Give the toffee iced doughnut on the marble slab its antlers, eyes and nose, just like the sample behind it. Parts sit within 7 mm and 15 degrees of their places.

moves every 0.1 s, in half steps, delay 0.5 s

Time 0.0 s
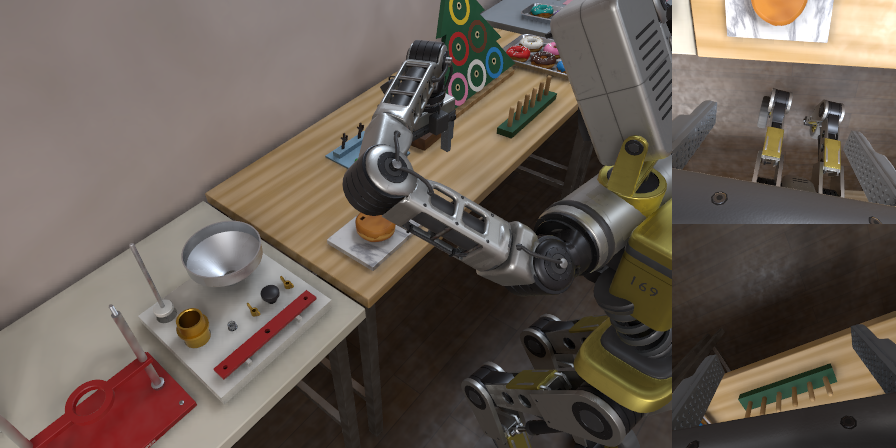C542 R657652547500600500420500440110e621594484 L528656467500600500580500560110e502615401

hold
B500500502
B501500508
B502500516
B503500524
R498500500 B503500532
B504500540
R498500500 L498500498 B505500547
B506500554
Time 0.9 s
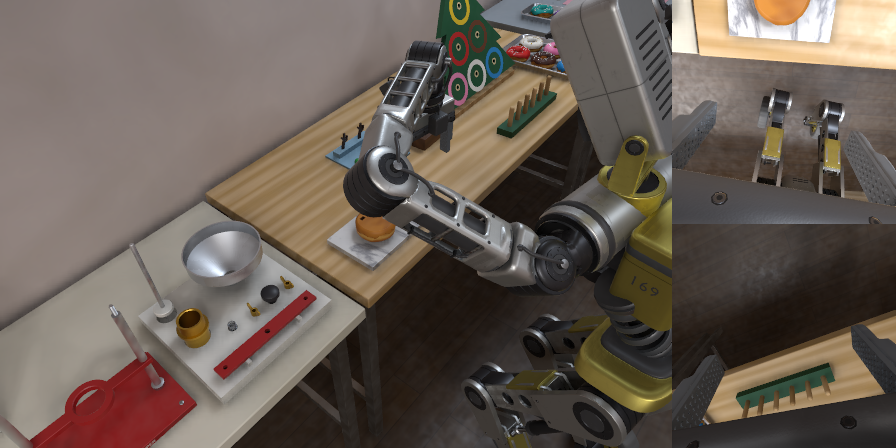C542 R653652548500600500422500438110e619594484 L527656465500600500578500562110e502614399

B507501560
B507501565
R498500500 B508501570
B508500574
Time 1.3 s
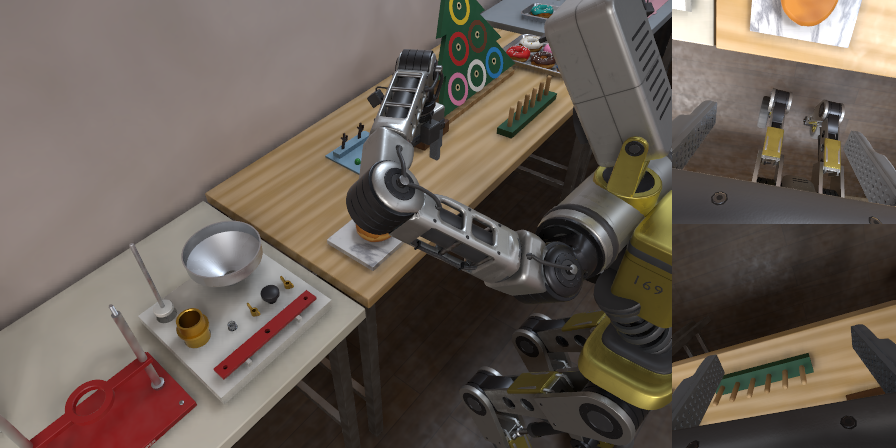C542 R637652553500600500429500429110e610594486 L521656456500600500571500571110e504615387

B509500578
B509500580
B509501582
L500500498 B509501584
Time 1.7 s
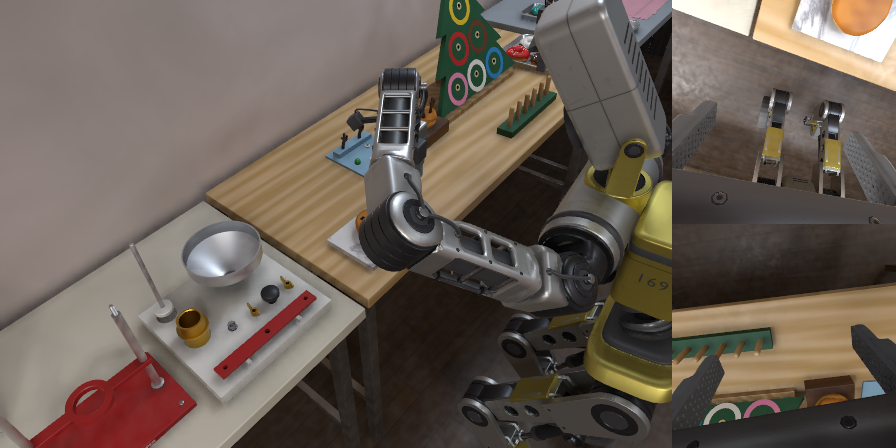C542 R608652556500600500444500417110e594594486 L512656439500600500556500583110e509615369

R500498500 B509501584
B509501583
R500500500 B509501582
B509501580
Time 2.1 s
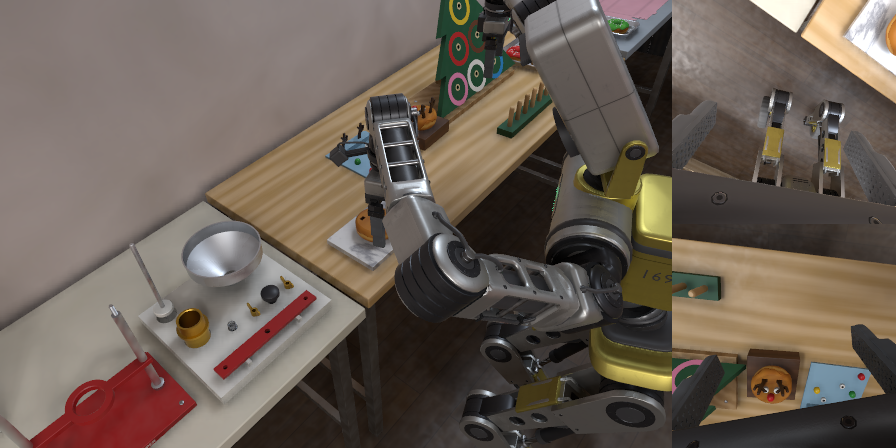C542 R572652554500600500465500406110e576594482 L507656417500600500535500594110e521615348

B508500577
B508500574
B508500570
B507501564
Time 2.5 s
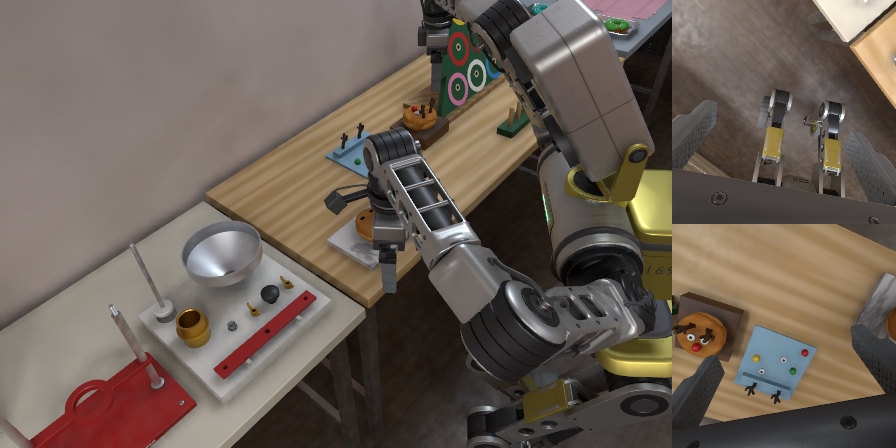C542 R532652539500600500493500400110e558594473 L508656390500600500507500600110e538615329

B506501558
L500500502 B506500552
R502500502 B505500546
B504500538
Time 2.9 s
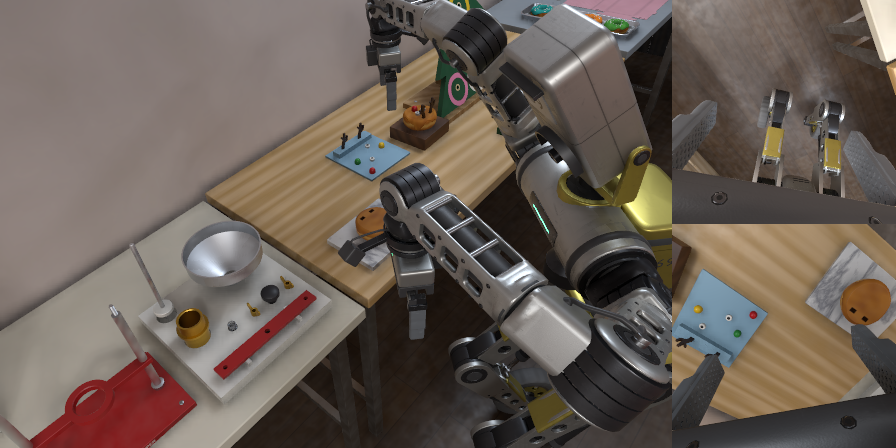C542 R508652523500600500512500401110e544594461 L513656372500600500488500599110e557615317

B503500531
B503500523
B502500515
R502500502 L498500502 B501500507
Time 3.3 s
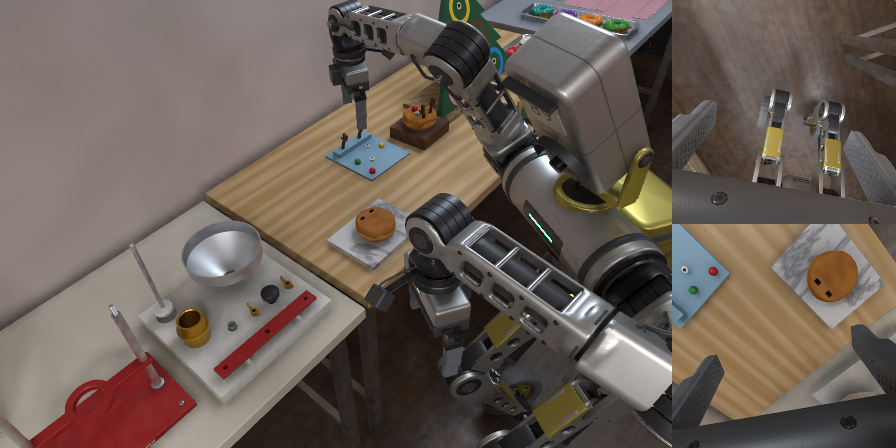C542 R489652505500600500529500404110e536594451 L520656357500600500471500596110e572615311

hold
hold
hold
hold
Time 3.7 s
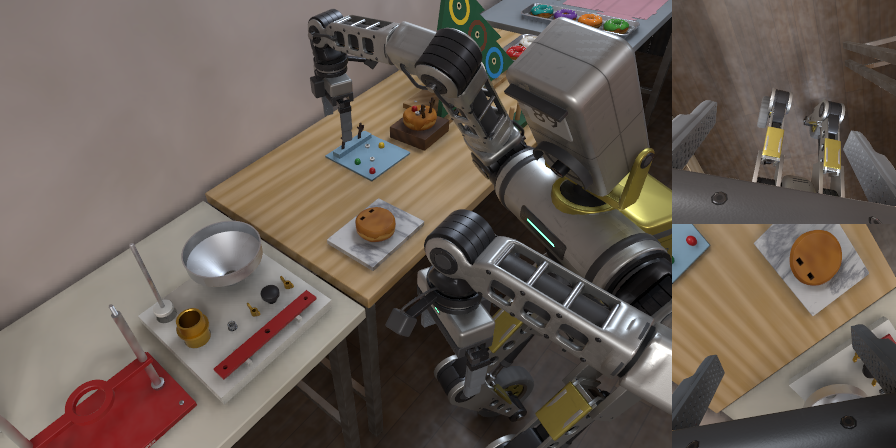C542 R483652498500600500535500406110e533594446 L523656352500600500465500594110e579615309

R503500523500498500460
R506500548500494500460
R510500578500490500460
R512500599500488500469e487490579
R514504609500486500500e489492592
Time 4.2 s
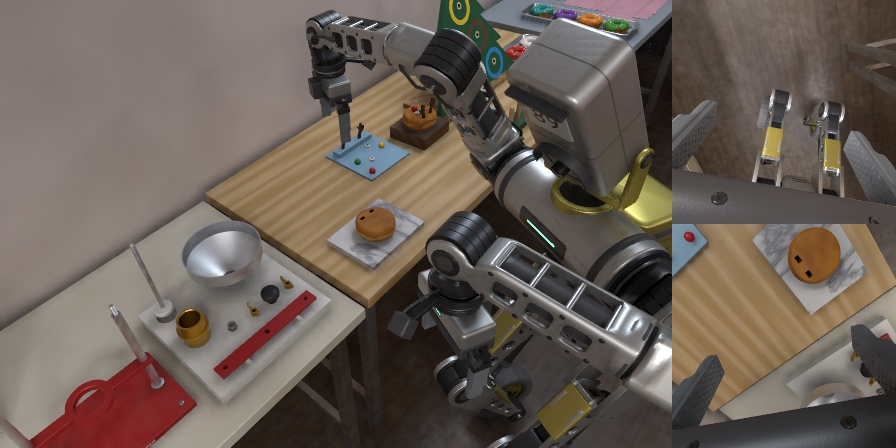C542 R483652498500600500535500406110e533594446 L523656353500600500465500594110e579615309

R513508611500486500500e489498592
R513516611502486500500e489506592
R514528609502486500500e489514592
R512540605500486500500e486522587
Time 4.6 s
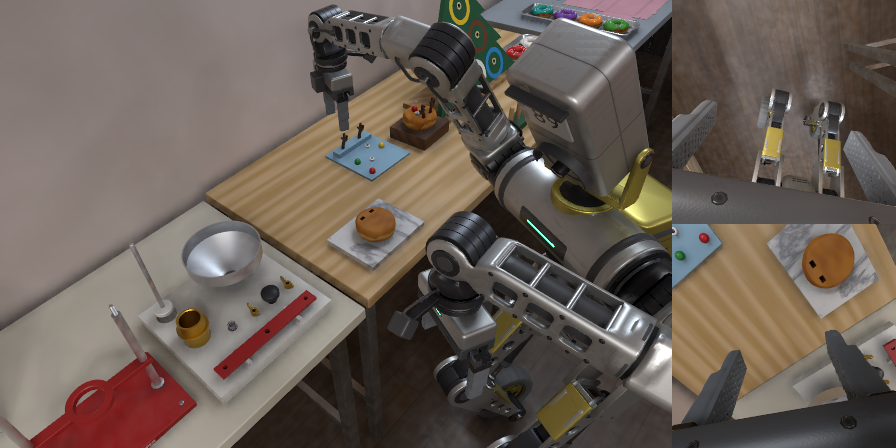C542 R485652514500600500541500409044e530592458 L523656352500600500465500594110e579615309

R512548599500486500500e475534579
R511558594502486500500e476540575
R511566590502486500500
R512572586500486500500
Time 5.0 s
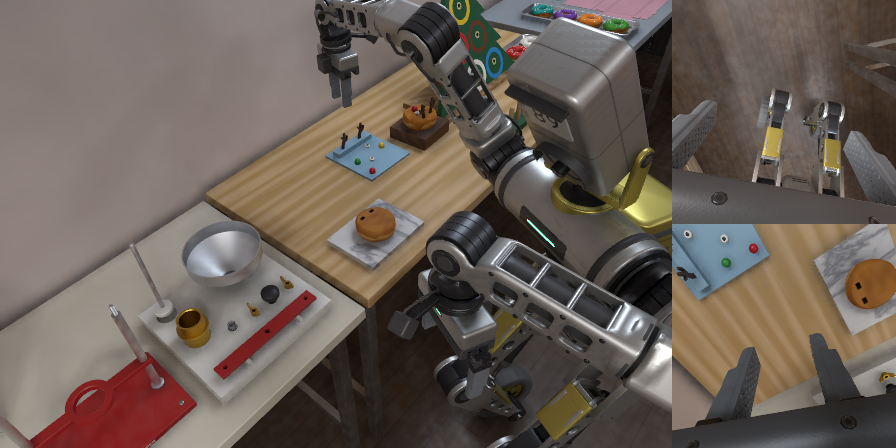C542 R487654534500600500549500413044e528593478 L523656352500600500465500594110e579615309

R511574584500486500500
R509576582502486500500
R507576581502486502500
R508576577502488502500
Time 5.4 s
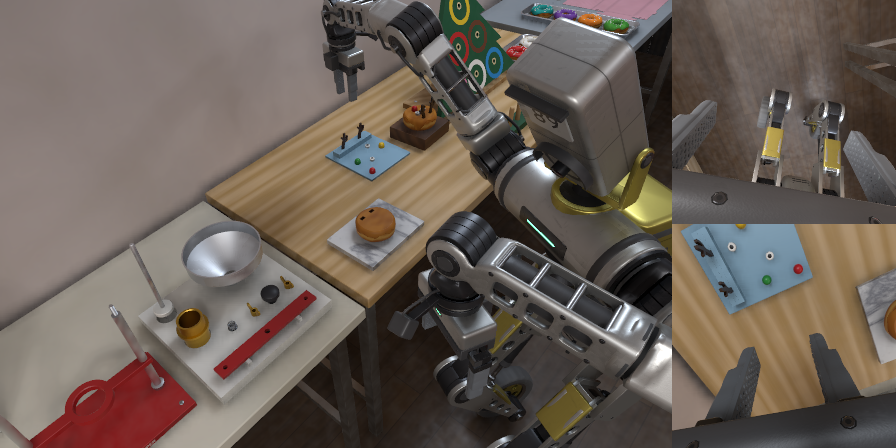C542 R490665556500600500558500419044e523601495 L523657352500600500465500594110e579615309

R510574570500490500500
R506562546500492500500
R501546523
R498522508
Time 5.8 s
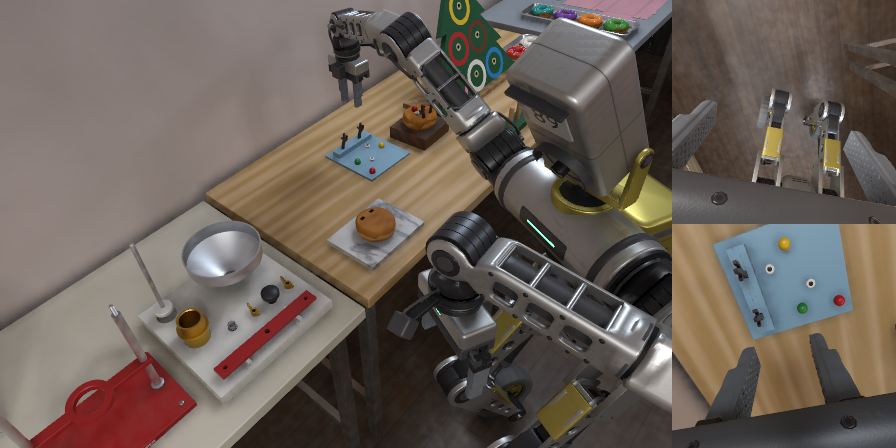C542 R492682574500600500567499425044e522614512 L523656352500600500465500594110e579615309

R500508502502500500500
R500500500
hold
R500502500500500500472
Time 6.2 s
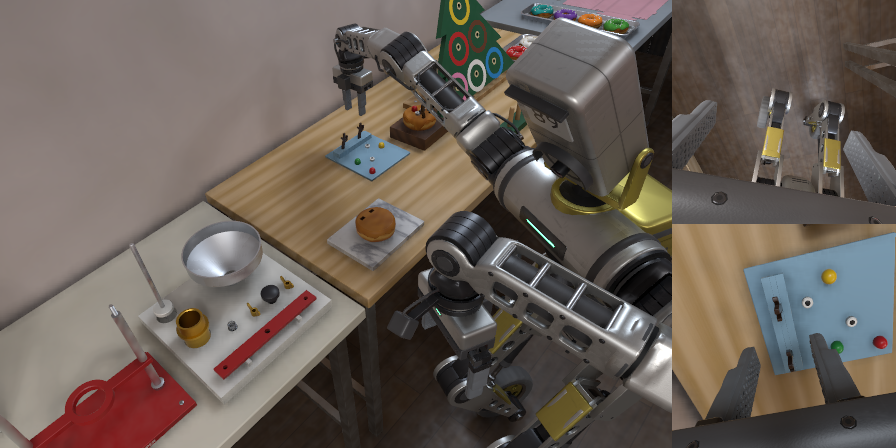C542 R494696586500600499572499430044e523628523 L523656353500600500465500594110e579615309

R507518504500502500500e507504508
R515536507500504500500e508508510
R513552505e503518513
R503560503
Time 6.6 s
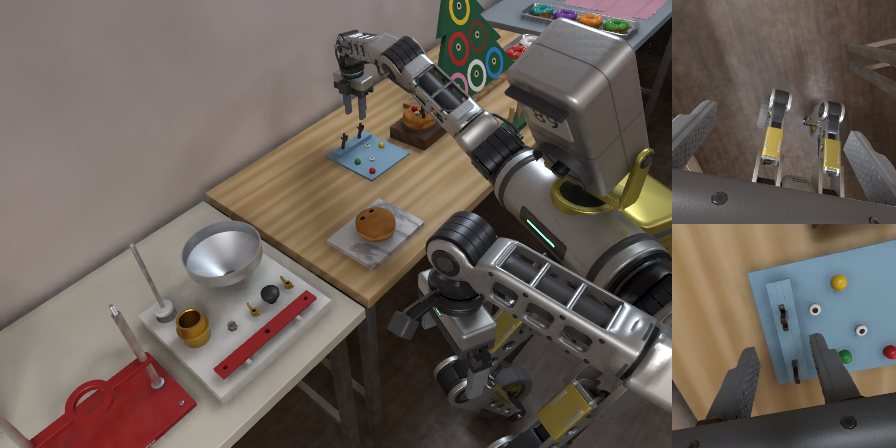C542 R494698587500600500572500430044e523628523 L523656352500600500465500594110e579615309

R500550500
R500532500
R500514500
R500506500
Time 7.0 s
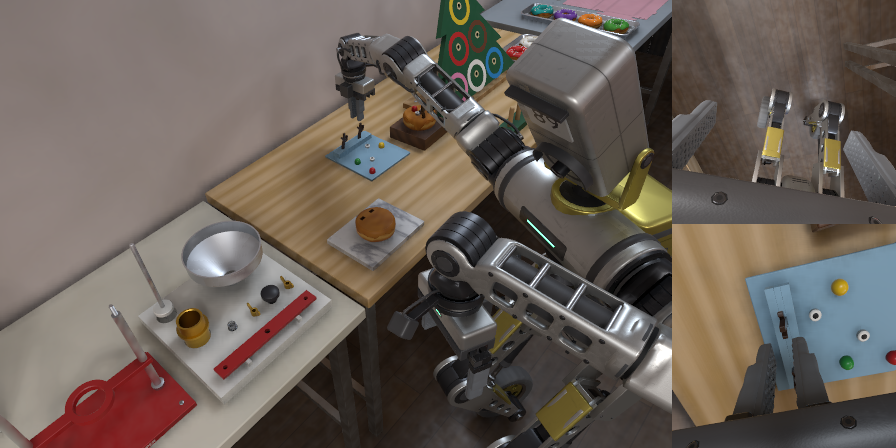C542 R496705588500600500571500429016e524630525 L523656353500600500465500594110e579614309

R500500500
hold
hold
R500500500500500500490
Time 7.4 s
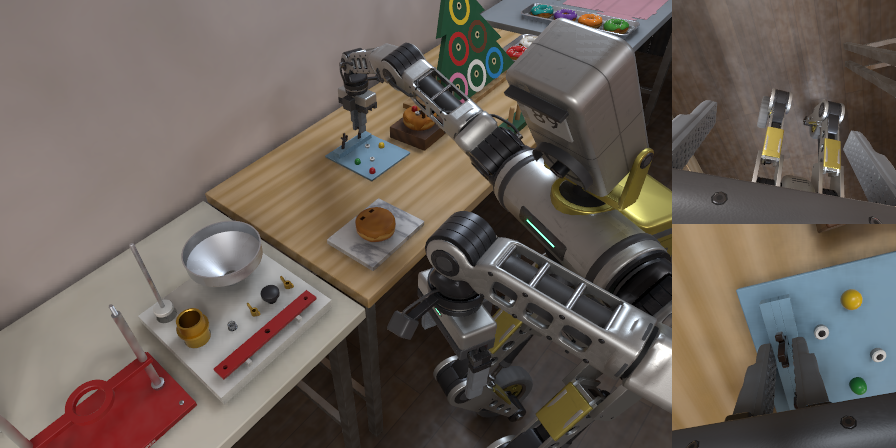C542 R496712588500600500571500429016e523634526 L523656352500600500465500594110e579615309

hold
hold
hold
hold
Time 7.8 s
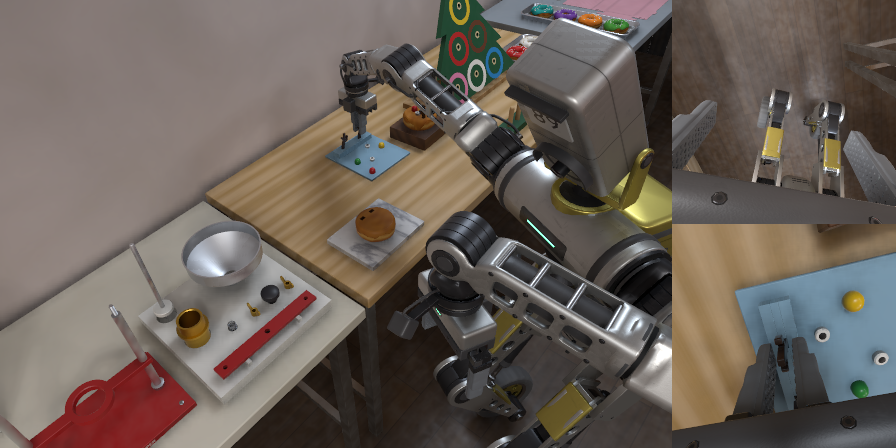C542 R496713588500600500571500429016e523634526 L523656352500600500465500594110e579615309

hold
R500482500
R500462500
R499440496
R499428485
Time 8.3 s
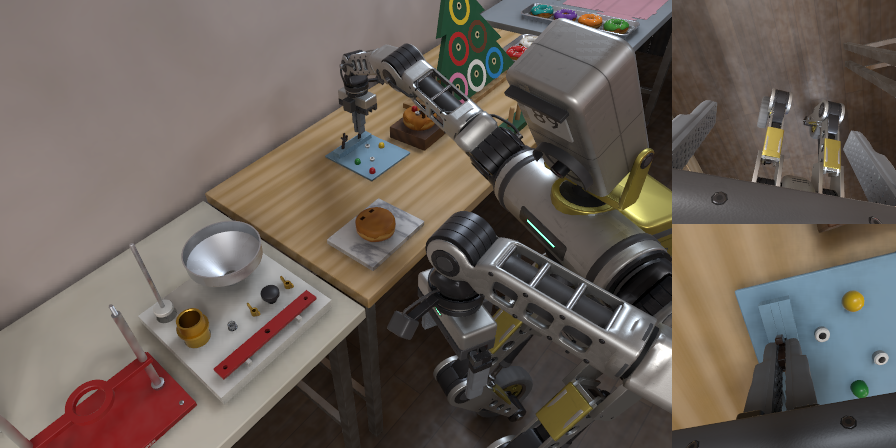C542 R496713588500600500571500429005e523634526 L523656352500600500465500594110e579615309

R501436455
R505452421e496410434
R505468401e498410422
R504476395500498500500e499422418
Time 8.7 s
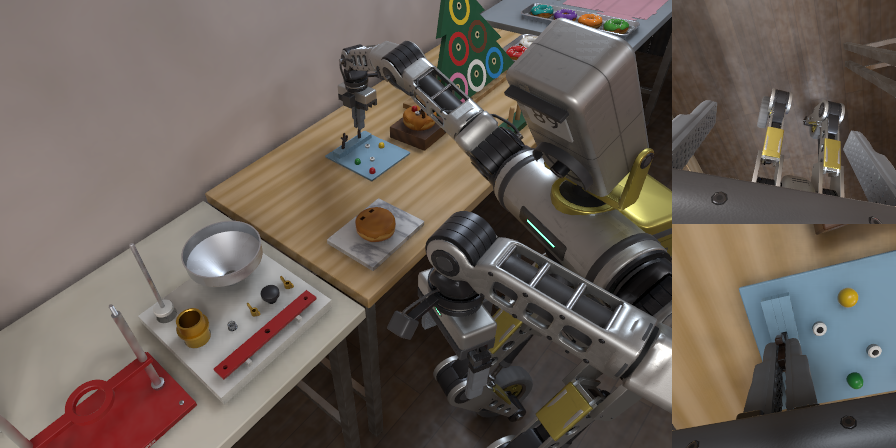C542 R496705588500600500571500429005e523630524 L523656353500600500465500594110e579615309

R504482393e501434416
R504484393e505444417
R504486393e507452420
R504488393498498498500e511458419
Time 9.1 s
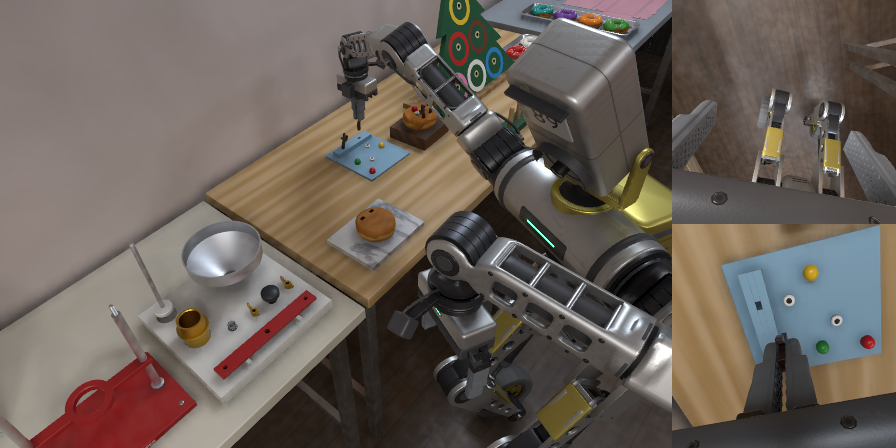C542 R496694570499600501571501429005e523613511 L523656352500600500465500594110e579615309

R505490391
R505492391
R504494393
R504496393498498500500e523478421
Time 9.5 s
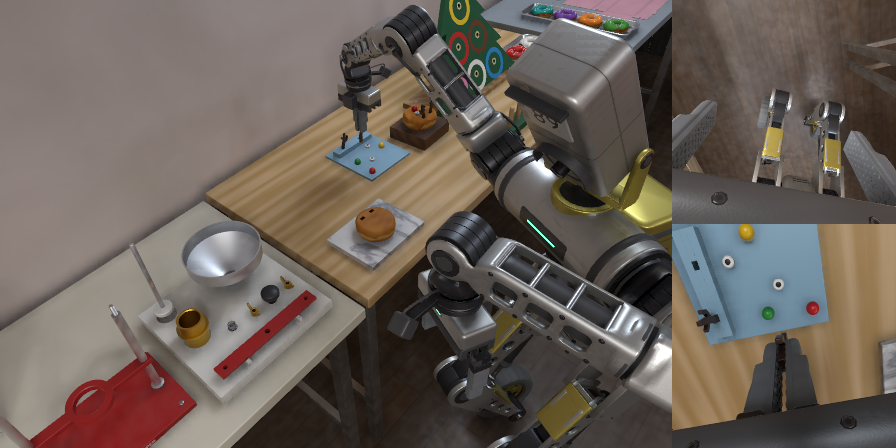C542 R497691550499600501571501430005e524600493 L523656352500600500465500594110e579615309

R504498393e528482424
R504500395e521494412
R504502396e515506403
R504506405
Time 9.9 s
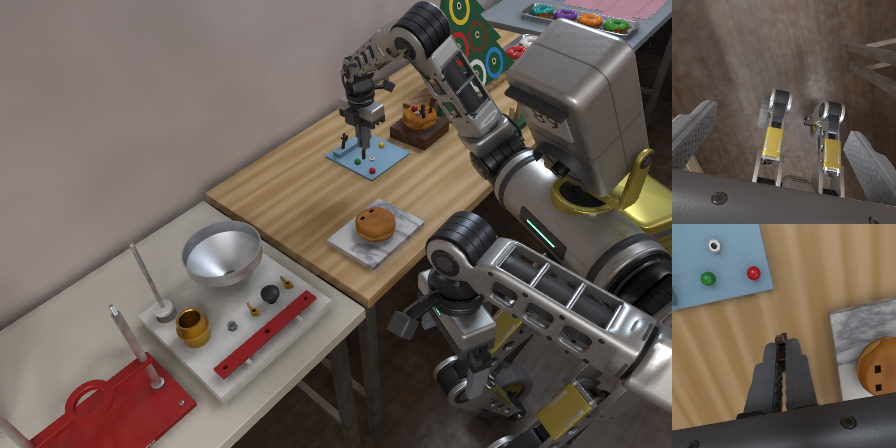C542 R498689527500600501572501430005e527593474 L523656352500600500465500594110e579615309

R504516435
R500524469
R498522489
R498514498
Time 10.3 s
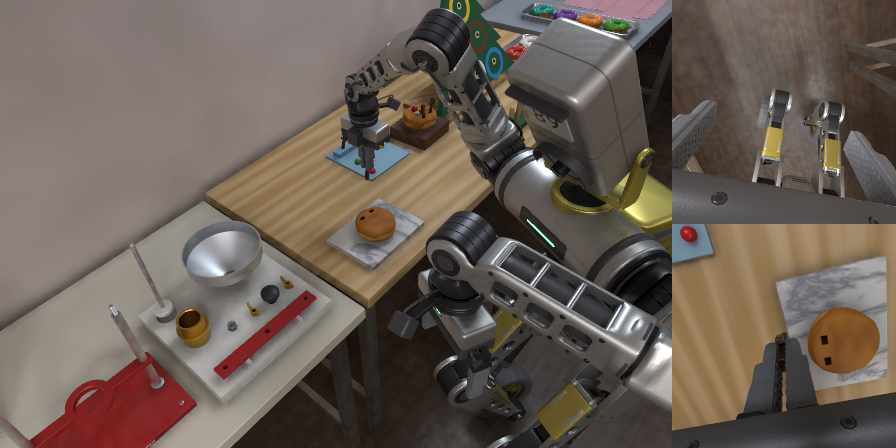C542 R499689504500600501572500431005e532592455 L523656352500600500465500594110e579615309

R500506500
hold
hold
R502518498500498500500
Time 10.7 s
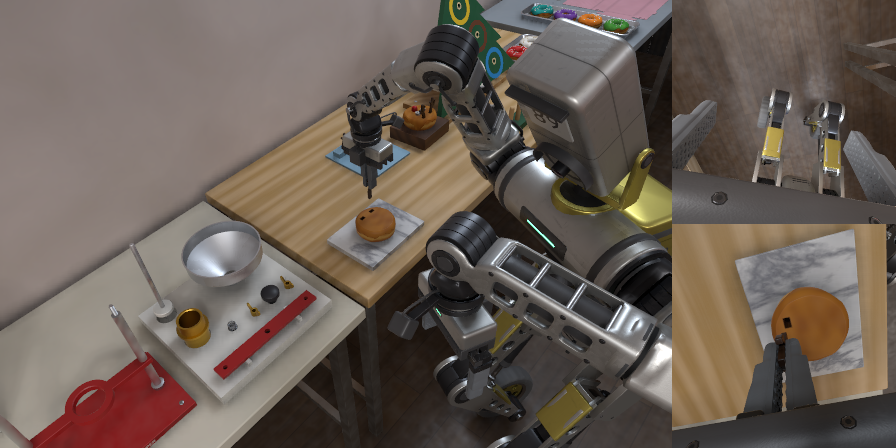C542 R500693495500600500572500431005e532593449 L523656353500600500465500594110e579615309

R504536499
R504540499
R502534500
R502528500
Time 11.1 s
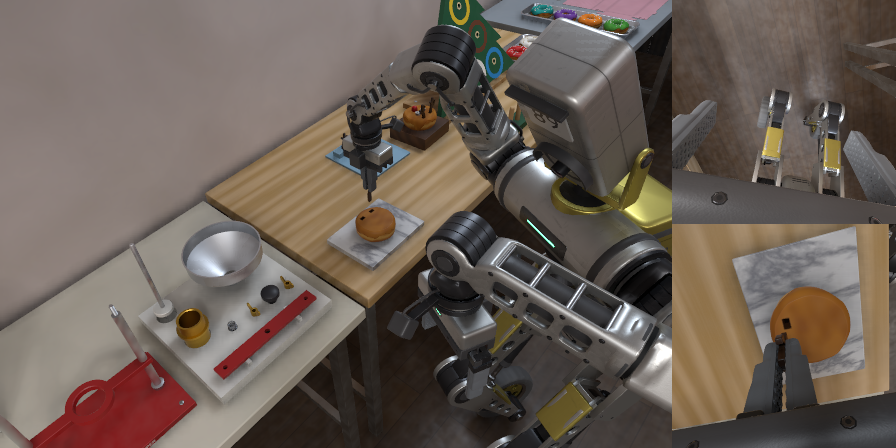C542 R500694495500600500572500431005e532593449 L523656352500600500465500594110e579615309

R500522500
R500520500
R500518500
R500510500
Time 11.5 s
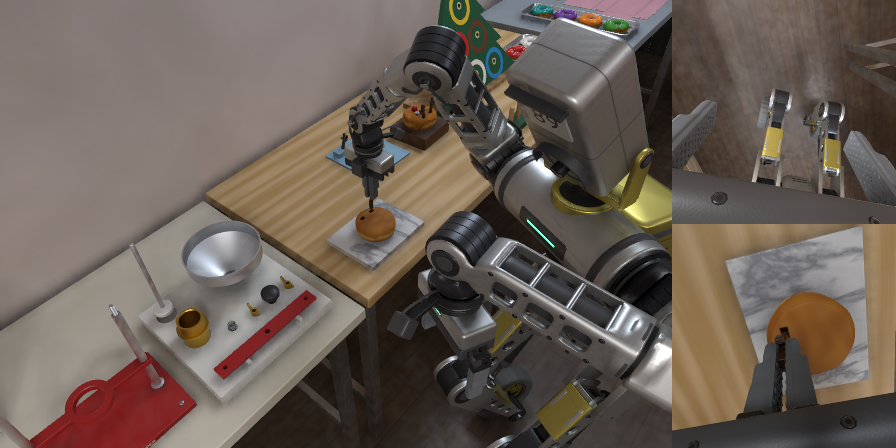C542 R501702495500600500573500432005e528595452 L523656352500600500465500594110e579615309

hold
hold
R500500500500500500510
hold
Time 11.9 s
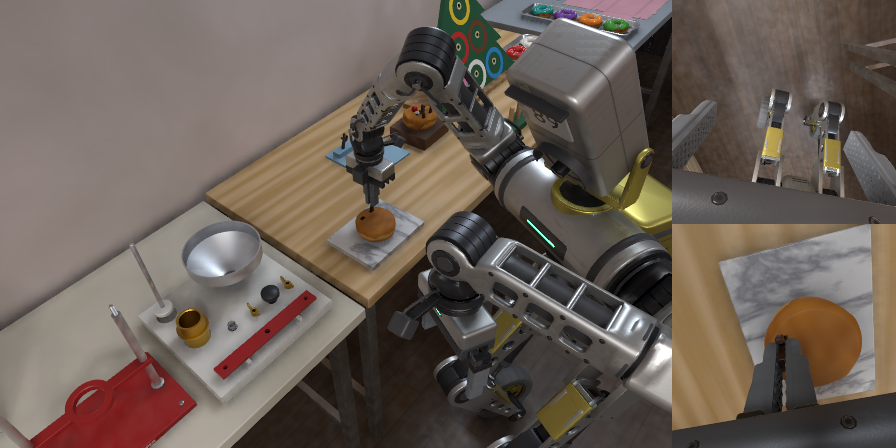C542 R501706495500600500573500432005e525596455 L523656352500600500465500594110e579615309

hold
hold
R500490500
R498472500e521490490
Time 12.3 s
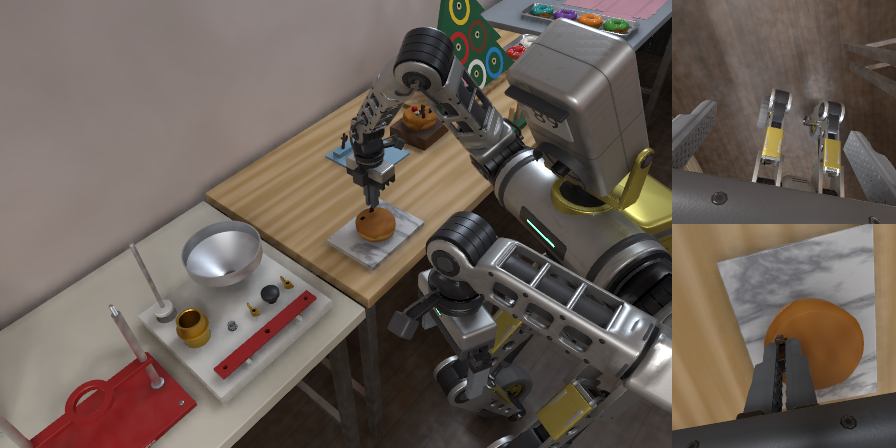C542 R501706495500600500573500432016e525596455 L523656352500600500465500594110e579615309

R498446500
R500420502
R497418524500500500529
R489438561
R480466592498502500500e478496565
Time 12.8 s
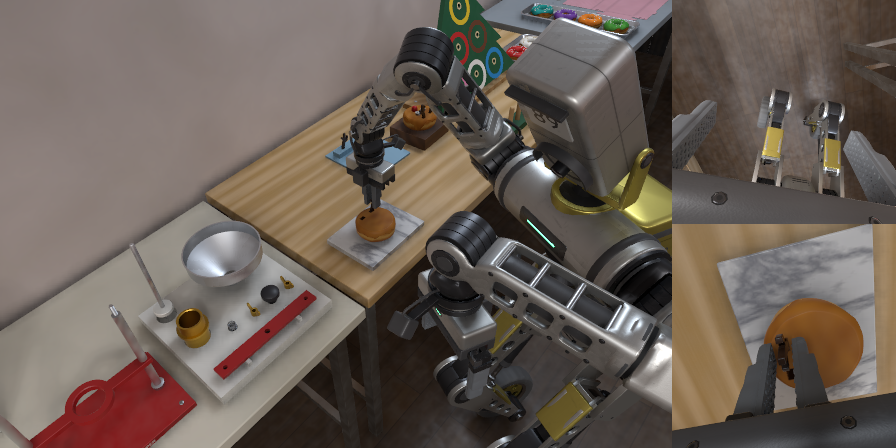C542 R501703495500600500573500432015e527595454 L523656353500600500465500594110e579615309

R478488606e466502585
R479500610e462510590
R479504610502502500500e463518588
R479510610e465526589
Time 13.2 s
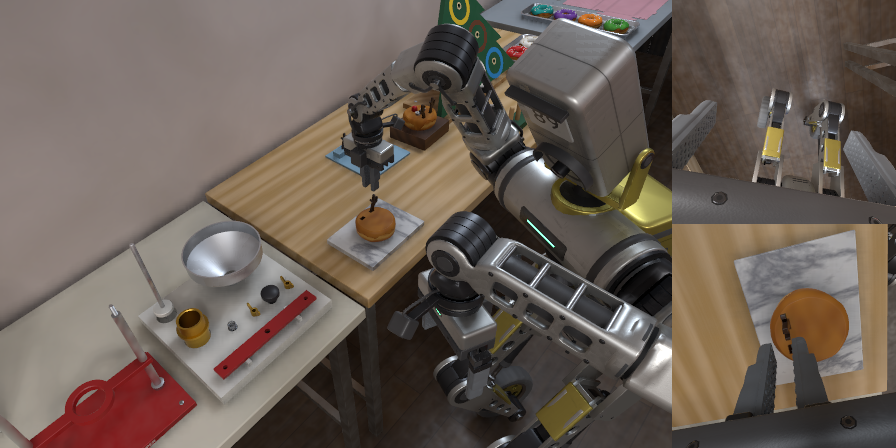C542 R500689498500600500573500432041e533592451 L523656352500600500465500594110e579615309

R479514610e469532589
R477518610e473540590
R477522610502502500500e475548591
R477526608e479556590
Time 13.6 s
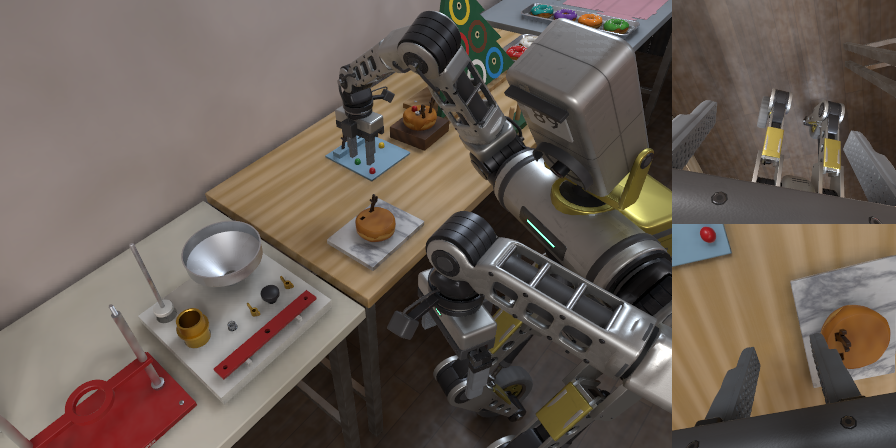C542 R495686523500600499572500431044e525594470 L523656352500600500465500594110e579615309

R478528606e483562588
R478532604e489570588
R478534602500502502500
R483536580
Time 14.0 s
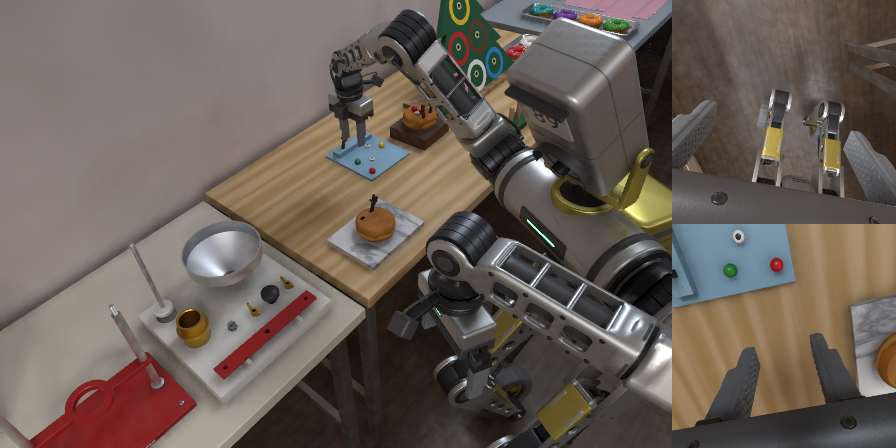C542 R490689544500600500572500430044e519603490 L523656352500600500465500594110e579615309

R490536547
R494526519
R497512505502500500500
hold
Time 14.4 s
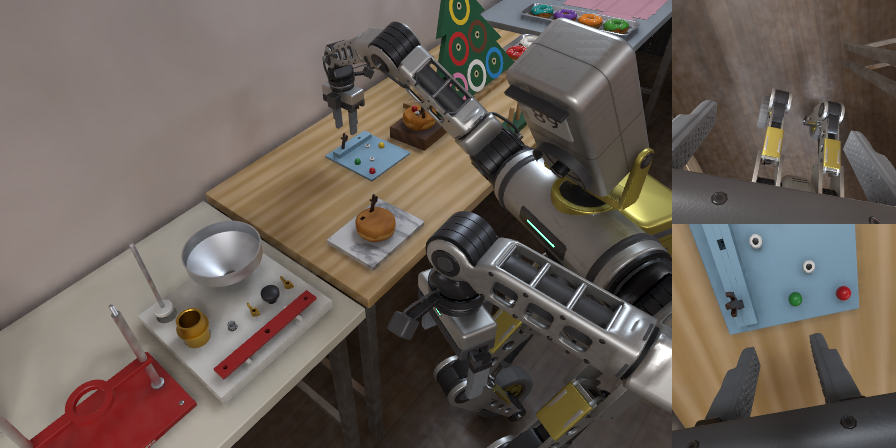C542 R486696567501600500571499430044e516618509 L523656352500600500465500594110e579615309

hold
R498514498500500500471
R497528497
R498540500
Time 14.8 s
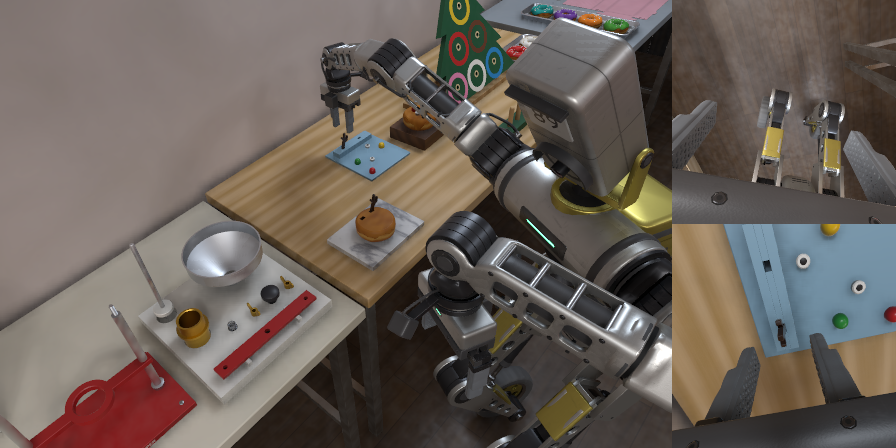C542 R484702576500600499571500429044e516626515 L523656352500600500465500594110e579615309

R500540500
R500532500
R500522500
hold
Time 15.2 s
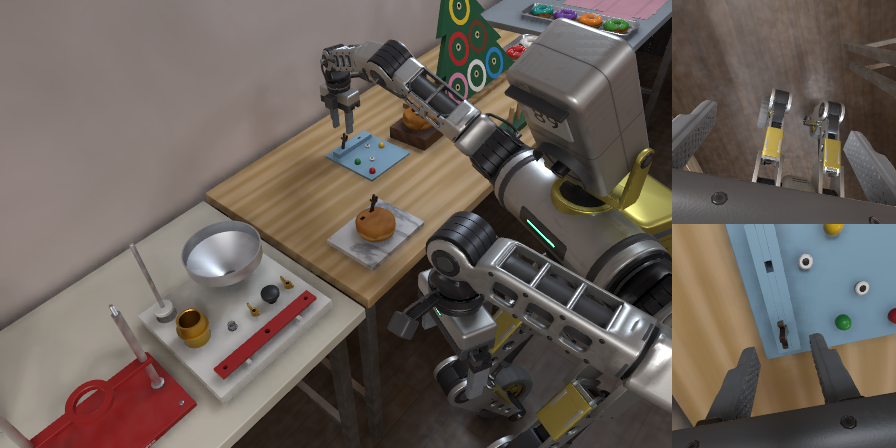C542 R484704576500600500571500429017e515627515 L523656352500600500465500594110e579615309

hold
hold
R500500500500500500491
hold
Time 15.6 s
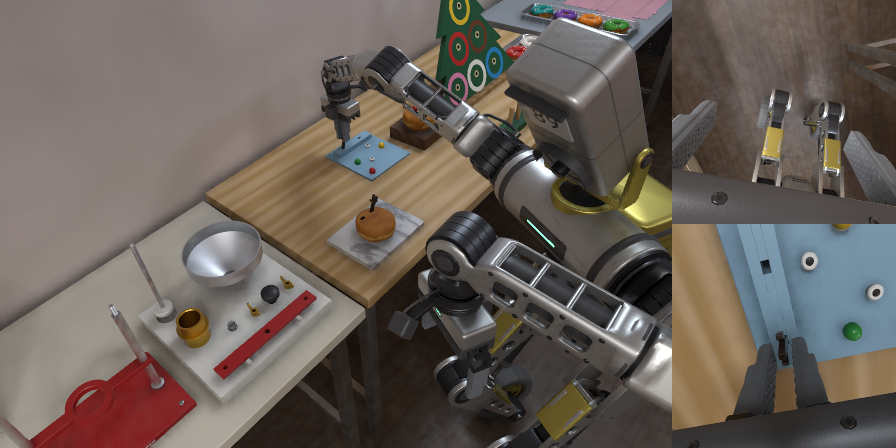C542 R483712576500600500571500429015e514631516 L523656352500600500465500594110e579615309

hold
hold
R500500500500500500497
hold
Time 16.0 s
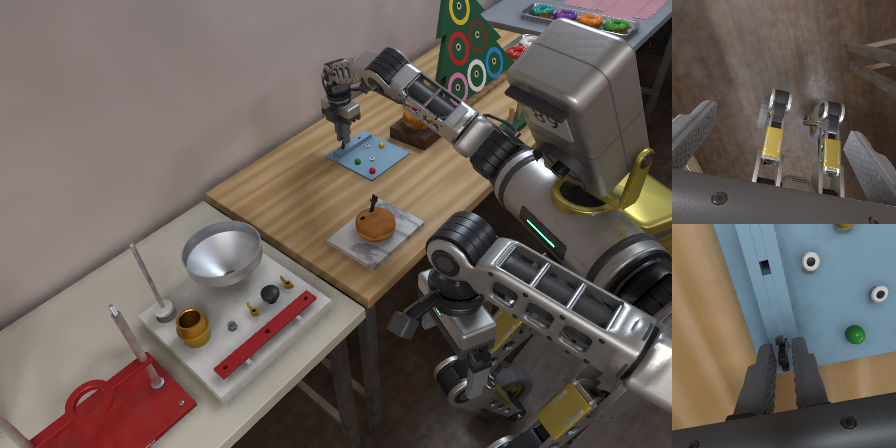C542 R483712576500600500571500429005e514631516 L523656352500600500465500594110e579615309

hold
R500484500500500500507
R500464498
R499440496500496500500
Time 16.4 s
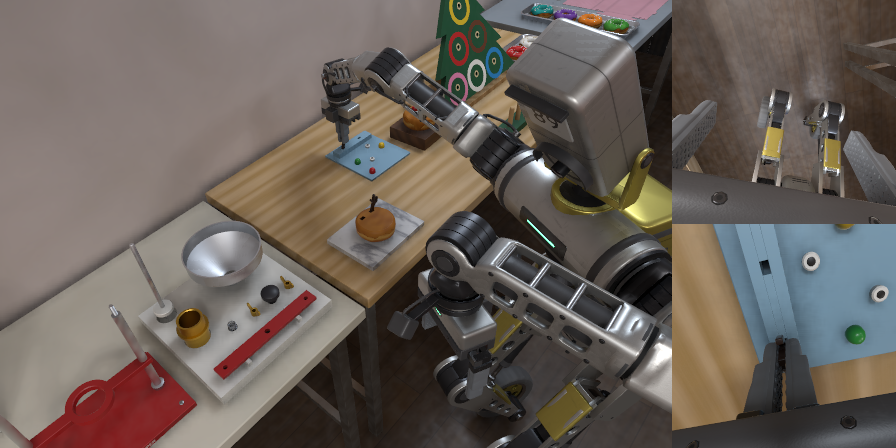C542 R483712576500600500571500429005e514631516 L523656352500600500465500594110e579615309

R501428488500488500500e512456482
R504436462500460500500e515436468
R507454436500432500500e518424453
R508470422500420500500e523426450
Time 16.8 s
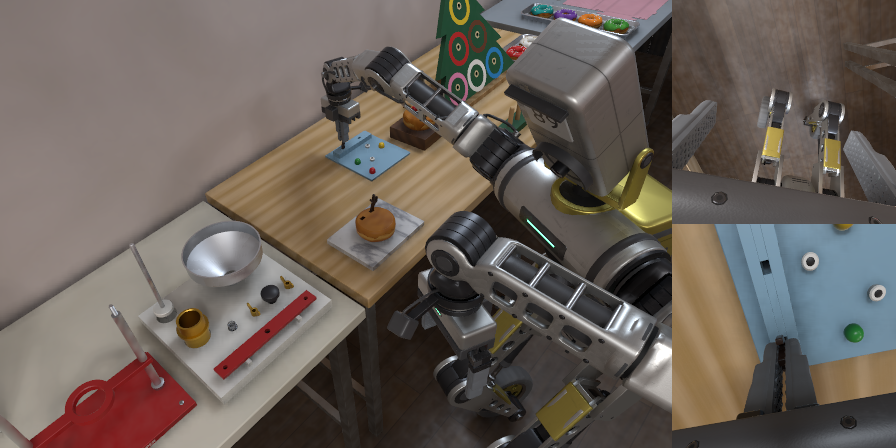C542 R483709576500600500571500429005e514629515 L523656353500600500465500594110e579615309

R509480420500418500500e528434455
R511484421500416500500e531440460
R509486420500416500500e526448456
R509486420500416498500e512458443
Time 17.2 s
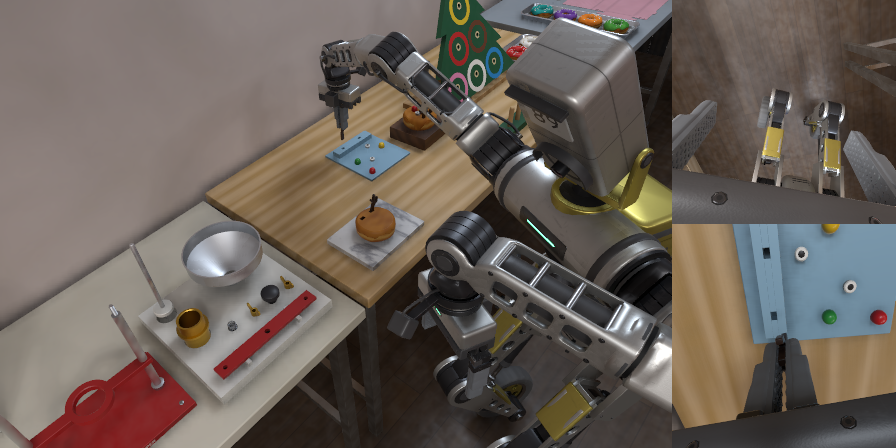C542 R484696568500600500587500452005e517616509 L523656353500600500465500594110e579615309

R509488420500416498500e507466436
R509490420498416500500e509470439
R509490420498416500500e512472441
R509490420500416500500e512476435
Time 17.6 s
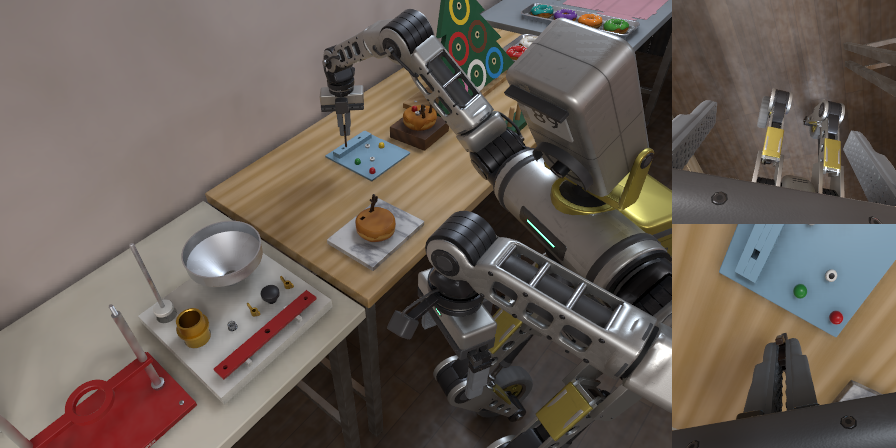C542 R486692551499600500599501511005e524603499 L523656353500600500465500594110e579614309

R509492420500416500500e507482428
R509496420498418500500e508484432
R509498420498418500500e510488433
R509498418500416500500e510494426
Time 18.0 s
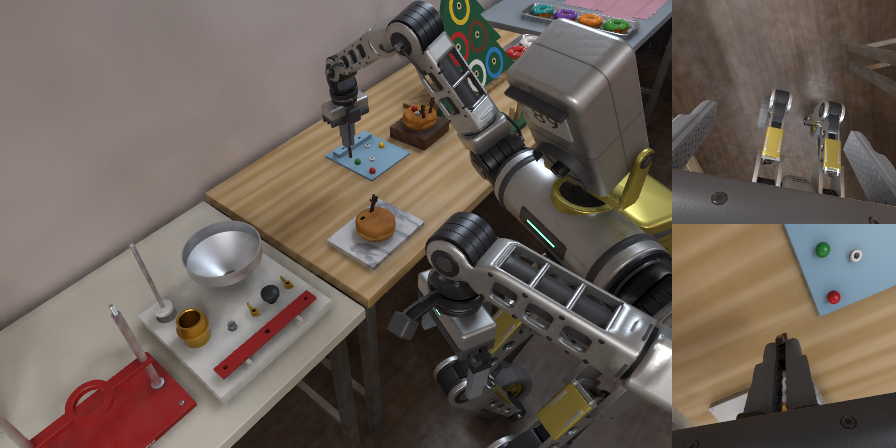C542 R488690534500600500574500567005e526596485 L523656353500600500465500594110e579615309

R509498418500416500500e511498421
R509500420500416500500e511504421
R509500420498416498500e519502430
R508502422498418498500e525500440
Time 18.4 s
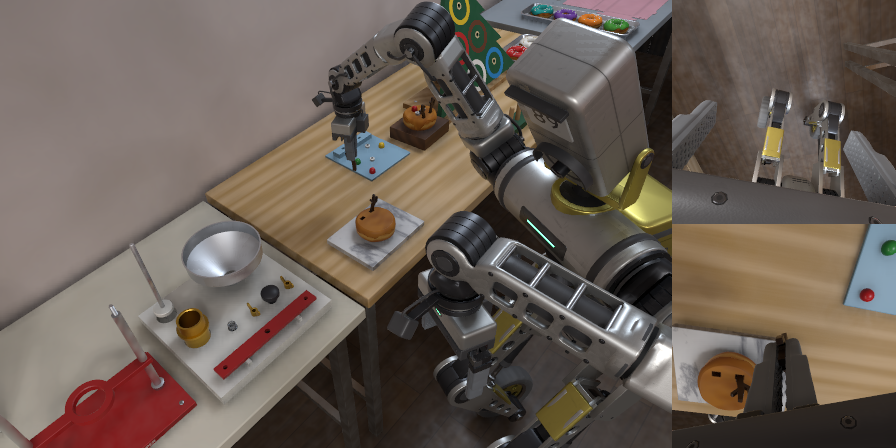C542 R491688516499600500522500598005e528592470 L523656353500600500465500594110e579614309

R509506428498426500500e528498457
R507516450500448500500
R503524476500472500500
R502522492
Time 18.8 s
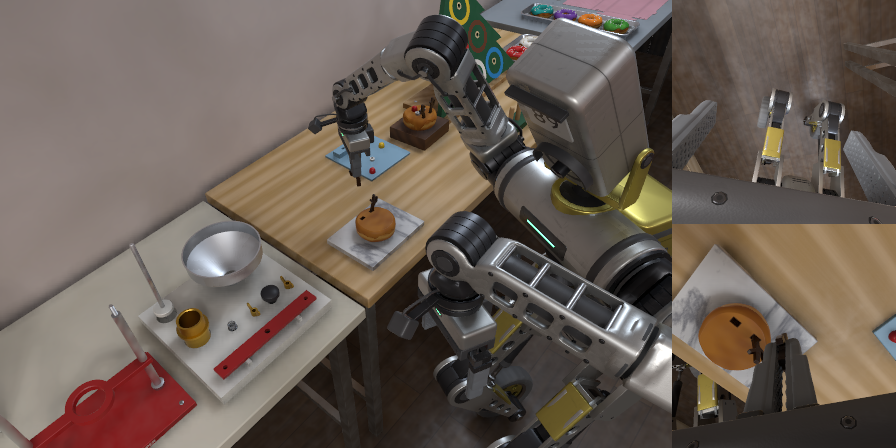C542 R493688499500600501460499592005e531592453 L523656352500600500465500594110e579615309

R500514498
R500506500
hold
hold
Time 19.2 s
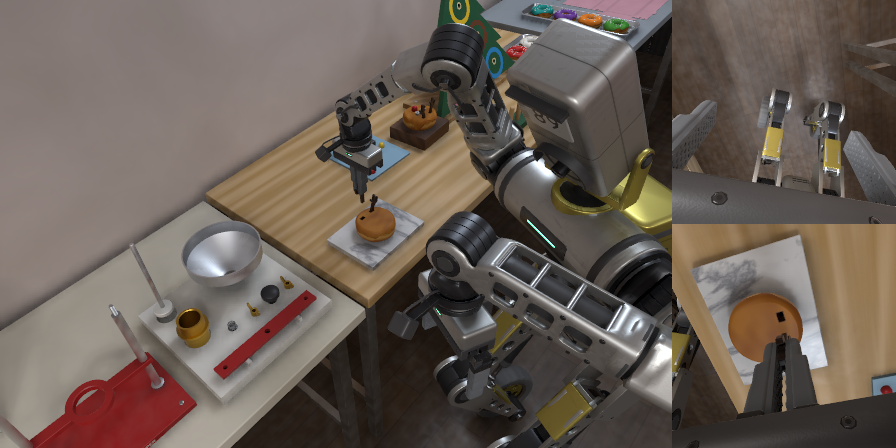C542 R494691488500600501428499569005e535592448 L523656352500600500465500594110e579615309

hold
R497516497
R495534495
R495540497
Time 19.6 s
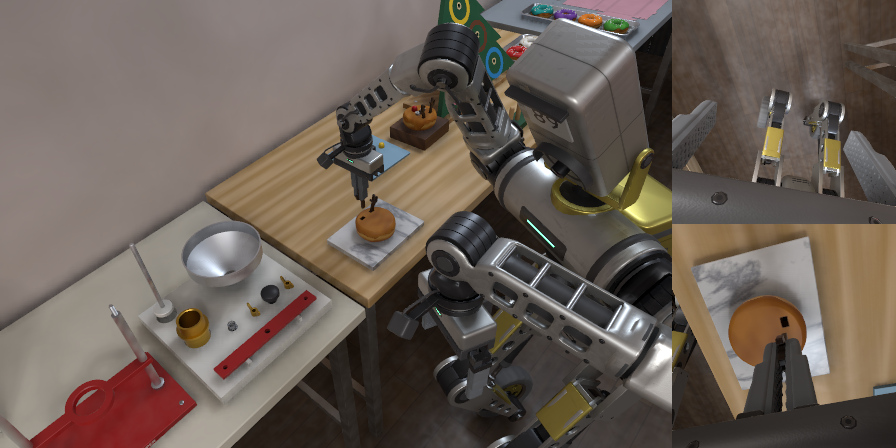C542 R494693488500600500427500569005e534592449 L523656353500600500465500594110e579615309

R498534498
R500526498
R500522500
R500520500
R500518500
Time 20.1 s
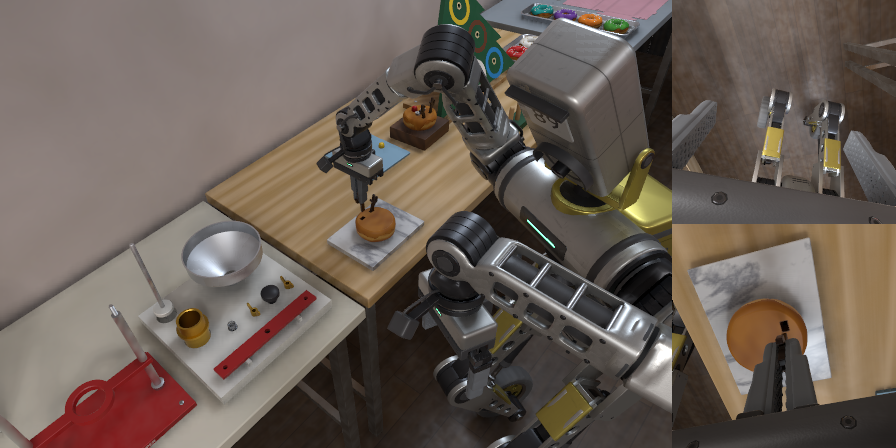C542 R494698487500600500428500569005e530594450 L523656352500600500465500594110e579615309

R500510500
hold
hold
R500500500500500500510
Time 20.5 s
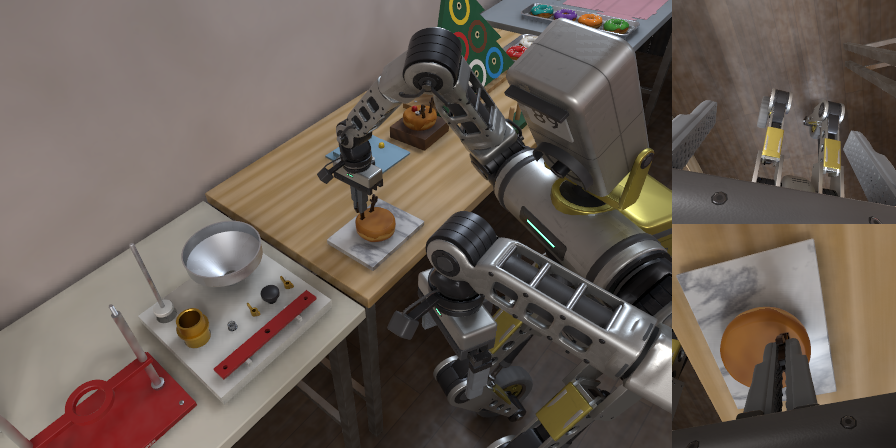C542 R493704487500600500427500569005e527595452 L523656352500600500465500594110e579615309

hold
hold
hold
R500496500
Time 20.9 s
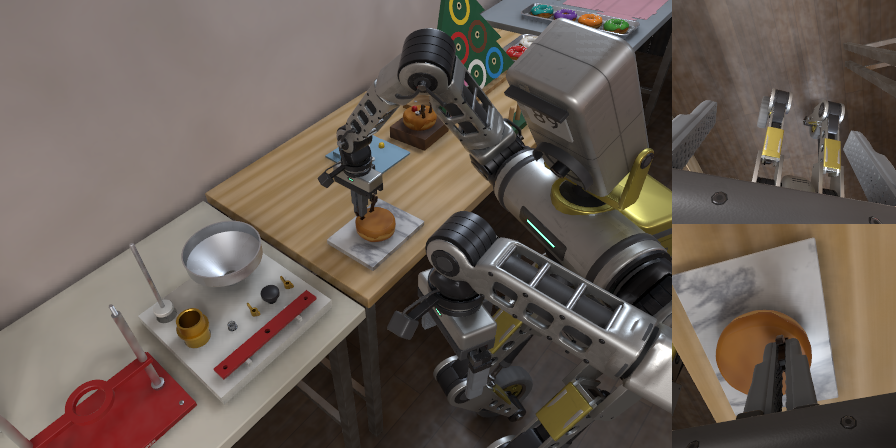C542 R493705487500600500428500569005e526596453 L523656352500600500465500594110e579615309

R500482500
R500462500
R500434502
R502416509500500500529
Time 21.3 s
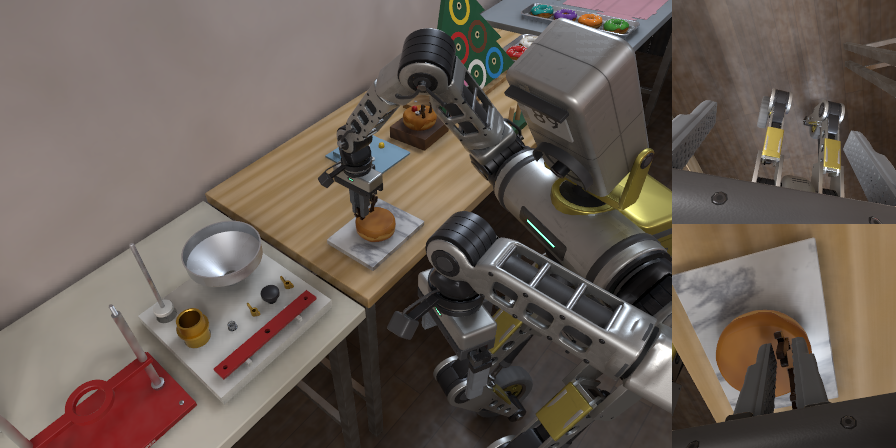C542 R493705487500600500428500569015e526596453 L523656352500600500465500594110e579615309

R506424540
R511448574e499494522
R512476599e476500546
R514496607e471500569
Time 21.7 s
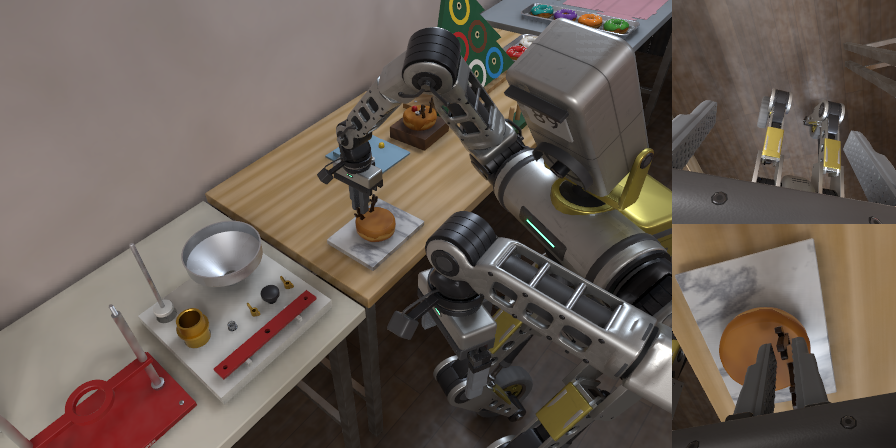C542 R493700487500600500428500569015e531594450 L523656353500600500465500594110e579615309

R516508610e474502584
R516516608e477506589
R514524605e477512591
R514532605e478520592
